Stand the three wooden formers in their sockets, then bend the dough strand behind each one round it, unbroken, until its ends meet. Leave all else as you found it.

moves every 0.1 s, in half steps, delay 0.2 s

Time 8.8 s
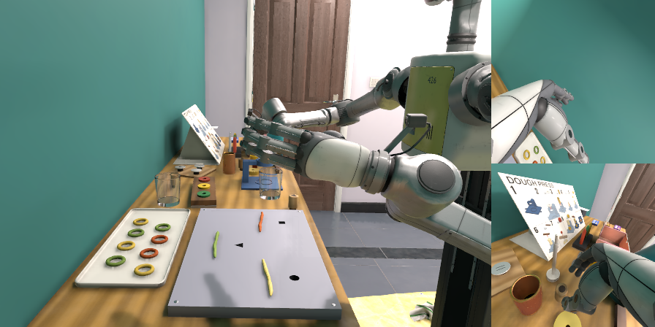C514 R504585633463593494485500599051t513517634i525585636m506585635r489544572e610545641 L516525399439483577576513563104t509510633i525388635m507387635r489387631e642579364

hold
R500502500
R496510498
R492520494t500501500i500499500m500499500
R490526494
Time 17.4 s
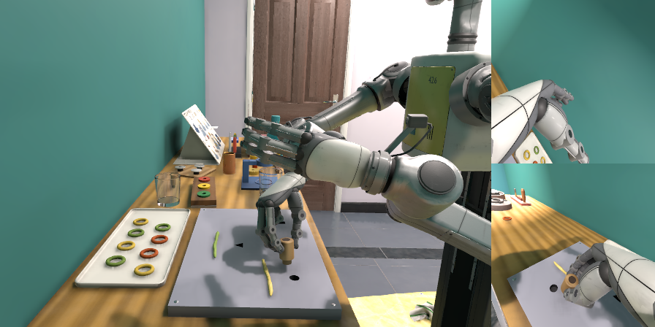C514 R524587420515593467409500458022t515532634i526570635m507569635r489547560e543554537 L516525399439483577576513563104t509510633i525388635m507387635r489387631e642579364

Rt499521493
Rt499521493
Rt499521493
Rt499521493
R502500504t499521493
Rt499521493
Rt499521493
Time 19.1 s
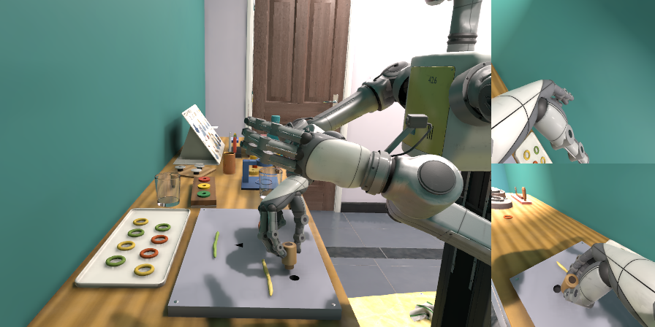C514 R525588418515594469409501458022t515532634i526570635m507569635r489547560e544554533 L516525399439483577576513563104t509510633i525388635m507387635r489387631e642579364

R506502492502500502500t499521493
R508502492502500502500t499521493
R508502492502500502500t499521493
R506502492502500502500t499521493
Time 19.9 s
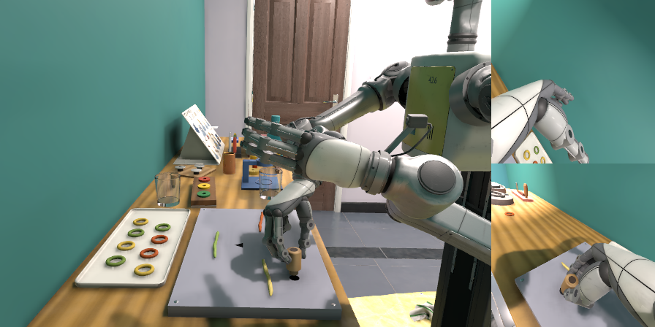C514 R527589414513595472409500458022t515532634i526570635m507569635r489547560e544553528 L516525399439483577576513563104t509510633i525388635m507387635r489387631e642579364

R502508498t499520493
R502510500t499521493
R504508502t499521494
R502506502t499521494
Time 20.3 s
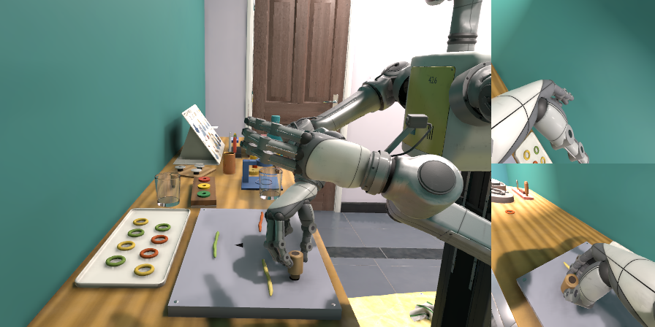C514 R527590413513596474409500458022t515532634i526570635m507569635r489547560e545553526 L516525399439483577576513563104t509510633i525388635m507387635r489387631e642579364

R502508502t499521494
R502510502t499521493
R504514502t499521493
R504518502t499521494
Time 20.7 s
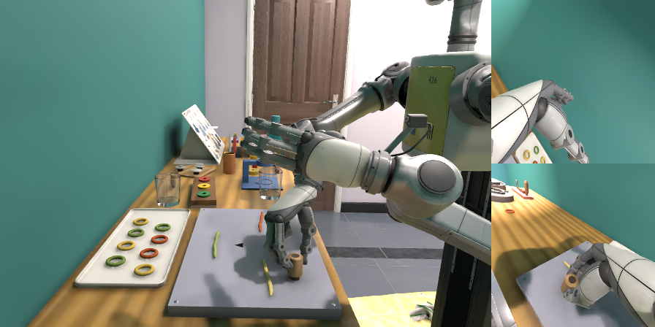C514 R527591413512596473409500458022t515532634i526570635m507569635r489547560e545554527 L516525399439483577576513563104t509510633i525388635m507387635r489387631e642579364

R502498500t499521494
Rt499521494
Rt499521493
Rt499521493
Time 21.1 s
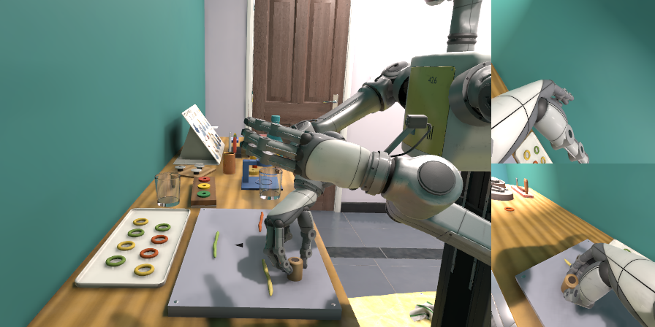C514 R527591413513596474409500458022t515531634i526570635m507569635r489547560e545554527 L516525399439483577576513563104t509510633i525388635m507387635r489387631e642579364

Rt499521493
Rt499521493
Rt499521493
R504502502t499521493
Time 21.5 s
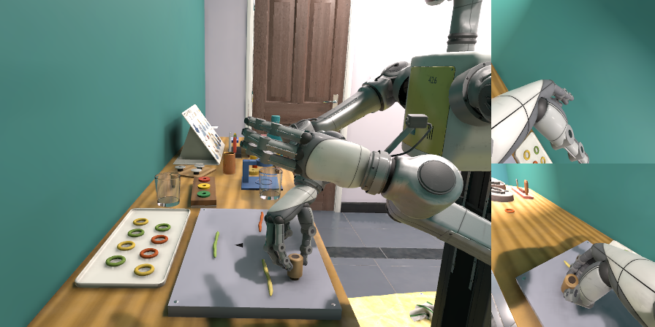C514 R527591413513596474409500458022t515531634i526570635m507569635r489547560e545554527 L516525399439483577576513563104t509510633i525388635m507387635r489387631e642579364

R504504502t499521493
R502506502t499521493
R502508502t499521494
R502510502t499521493
R502510500t499521493
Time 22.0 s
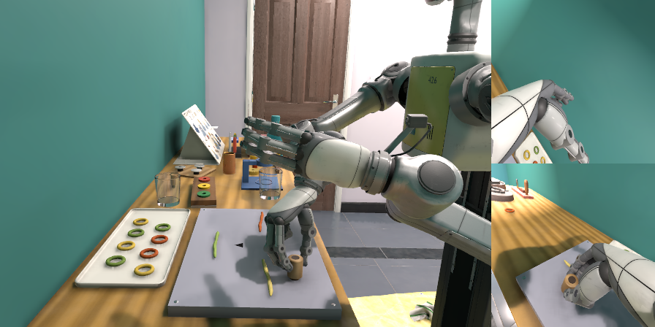C514 R527592413513596474409500458022t515532634i526570635m507569635r489547560e546554527 L516525399439483577576513563104t509510633i525388635m507387635r489387631e642579364

R502510500t499521493
R504508502t499521493
Rt499521493
Rt499521494
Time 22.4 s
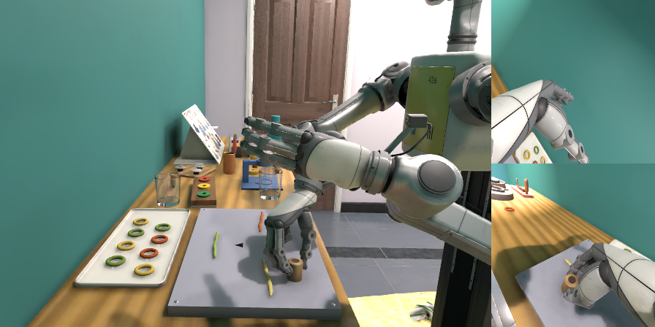C514 R527594413512596473409500458022t515532634i526570635m507569635r489547560e546555527 L516525399439483577576513563104t509510633i525388635m507387635r489387631e642579364

Rt498521494
Rt498521493
R502504502t498521493
R502502502t498521493
R502500502t499512497i499493498m500495498
Rt500501500i500499500m500499500
Rt500499500i500501500m500501500
hold
Rt500500499i500501500m500501500
Rt500499500m500501500
Rt499496500i500504500m500505500
Rt499494500i499506500m500508500r500498505
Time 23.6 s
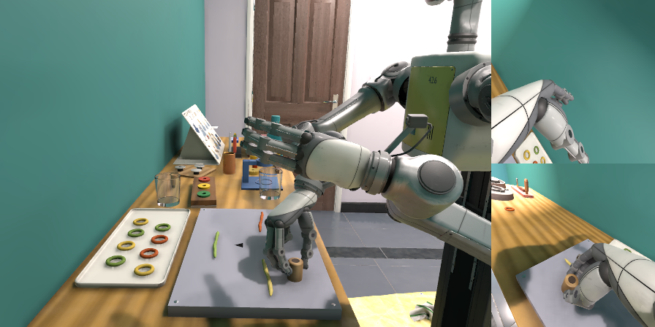C514 R527594413513596474409500458026t515529634i526572636m507571635r489547560e546555527 L516525399439483577576513563104t509510633i525388635m507387635r489387631e642579364

Rm500506500r500497507
Ri500502500m500502500r500497507
Rr500499506
hold
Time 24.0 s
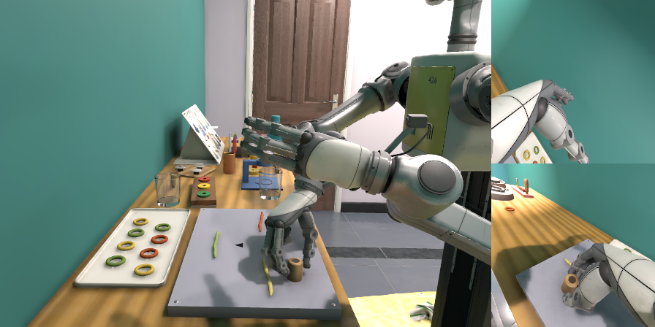C514 R527594413513596474409500458038t514524634i525578636m507578635r489544567e546555527 L516525399439483577576513563104t509510633i525388635m507387635r489387631e642579364

hold
Rr500500501
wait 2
R502484502t500497500i500503500m500503500
R500466504t499494500i500507500m500507500
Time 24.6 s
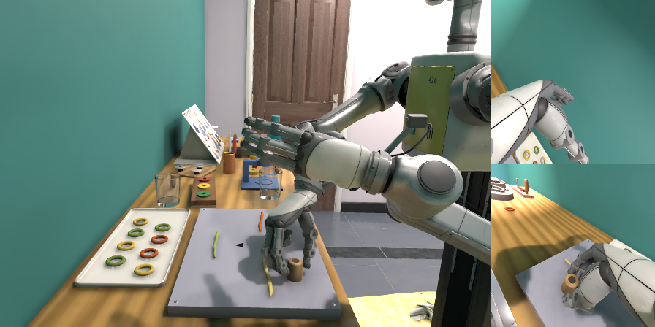C514 R527594413513596474409500458038t514523634i526578636m507578635r489543571e546555527 L516525399439483577576513563104t509510633i525388635m507387635r489387631e642579364

R496450514500502500500t499494500
R487440530500506500500e478468520
R471452558500510500500e477476546
R459472585498514500500e481492568
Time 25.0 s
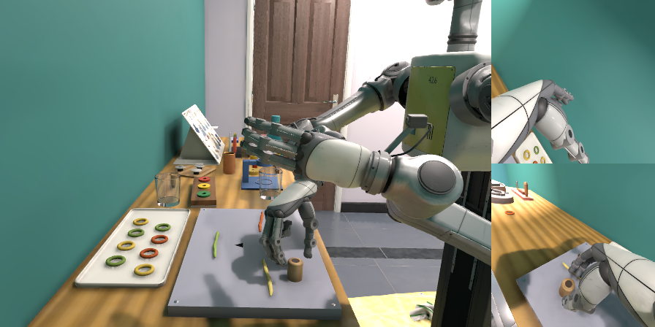C514 R526585415512596473409500459050t513518634i526584636m507584635r489543571e543551529 L516525399439483577576513563104t509510633i525388635m507387635r489387631e642579364

R454490597498516500500e487502580
R452498599500516500500e491504582
R452502599500516500500e495504580
R452500597500516500500e499502580
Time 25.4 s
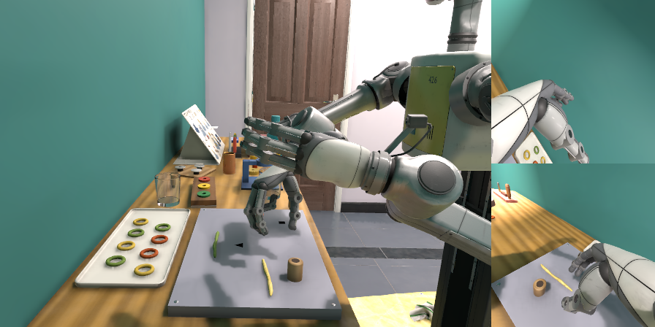C514 R517579433509595471405499469052t513517634i526585636m507585635r489543571e540551546 L516525399439483577576513563104t509510633i525388635m507387635r489387631e642579364

R450498599500516500500e503500578
R452498599500516500500e505498578
R452496597498516500500e507494576
R452494597498516500500
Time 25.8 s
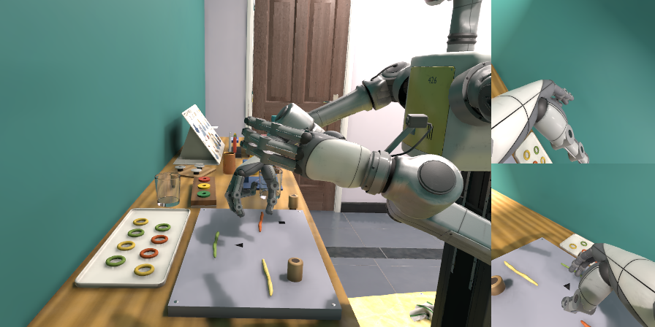C514 R505579454505595469402499481052t513517634i526585636m507585635r489543571e541551563 L516525399439483577576513563104t509510633i525388635m507387635r489387631e643579364

R452490597500516500500
R454490597500516500500
R452486597500516500500e513482566
R452486597500516500500e513476564
